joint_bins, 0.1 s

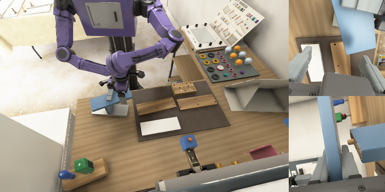R joints 48 9 86 86 -74 101 161, 554 56 147, 100 -1 1, 1 0 -100, 20. L joints 74 34 112 87 30 127 93, 558 156 225, 0 0 -100, -100 1 0, 94. Torso joints 836. Base. Camera 953 288 799, -56 -5 -83, -6 100 -2

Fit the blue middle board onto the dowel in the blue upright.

128 124 128 124 126 134 125 0 128 128 128 128 128 128 128 254 128 128 128 128
